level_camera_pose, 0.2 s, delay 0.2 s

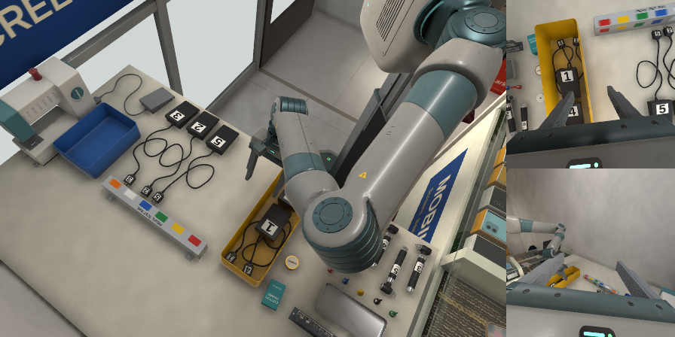R -199 439 808, 9 13 -99, -99 14 -7, 128. L 79 826 407, -16 96 -23, -83 0 56, 81. Camera 966, 5 87 48, 100 -6 0
R450610452509513401401514493128 L520707352484596477417500556081

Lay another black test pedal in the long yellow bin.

L504712378485596478417500556081
